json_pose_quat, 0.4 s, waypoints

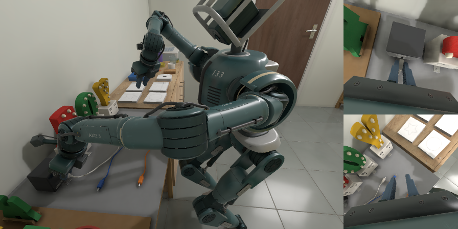R 384 -139 208, 28 -41 -86, -83 -56 -1, 27. L 667 157 46, 46 -17 -87, -33 -94 1, 12. Base. Camera 390 592 481, -16 -84 -52, -98 21 -4
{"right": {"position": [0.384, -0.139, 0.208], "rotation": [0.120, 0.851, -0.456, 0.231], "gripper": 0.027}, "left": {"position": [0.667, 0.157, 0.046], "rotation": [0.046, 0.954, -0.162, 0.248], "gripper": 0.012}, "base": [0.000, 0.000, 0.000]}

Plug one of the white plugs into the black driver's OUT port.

{"right": {"position": [0.385, -0.139, 0.208], "rotation": [0.120, 0.852, -0.454, 0.230]}, "left": {"position": [0.687, 0.150, 0.045], "rotation": [0.046, 0.953, -0.162, 0.253], "gripper": 0.000}, "base": [0.001, 0.000, 0.000]}
